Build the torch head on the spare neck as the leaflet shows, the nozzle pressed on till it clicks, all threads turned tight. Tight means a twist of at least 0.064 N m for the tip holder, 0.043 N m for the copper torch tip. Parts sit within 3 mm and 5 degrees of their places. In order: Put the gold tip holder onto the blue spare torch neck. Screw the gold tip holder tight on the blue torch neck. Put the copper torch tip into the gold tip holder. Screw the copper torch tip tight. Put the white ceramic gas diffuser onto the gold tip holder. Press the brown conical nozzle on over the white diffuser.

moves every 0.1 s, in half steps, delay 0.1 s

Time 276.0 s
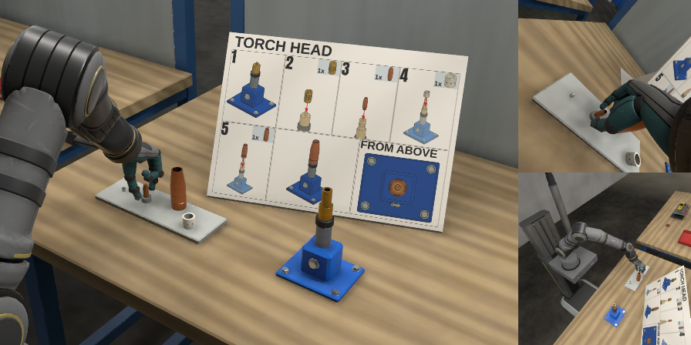C531 R452657497500600500557500582013t513522605i513557605m505537562e448567409

Rt500506500i500496500
hold
Ri500495500
Rt500505500i500495500
Rt500505500i500495500
Rt500505500i501495500
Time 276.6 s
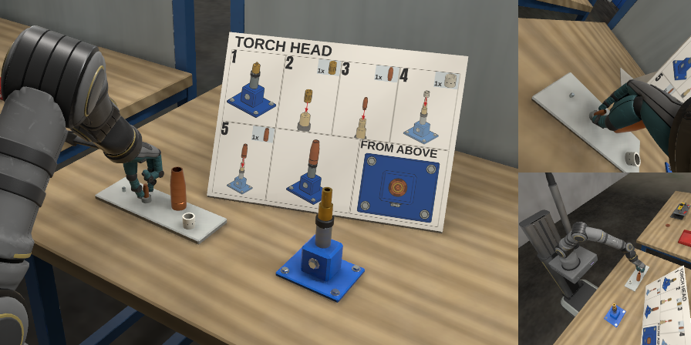C531 R452656497500600500558500582003t513528605i513551605m505537562e448567409

hold
Rt500504498i501496498m500500499
Rt500506497i500494497m500500497
hold
Rt501508498i501493498m500500497
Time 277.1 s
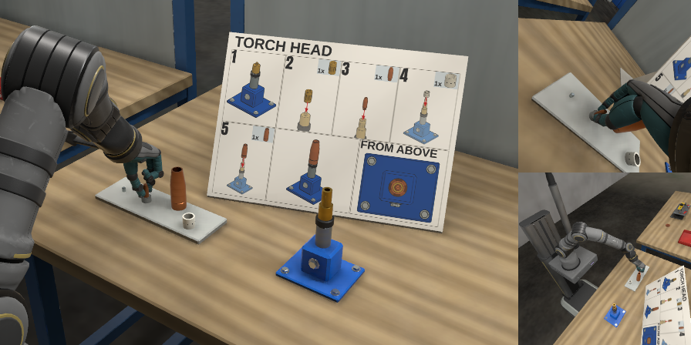C531 R452656497500600500558500582000t513530604i513549605m505537561e448567409

Rm500500497
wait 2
Rt501507498m500500497
hold
R502496500
R502484500
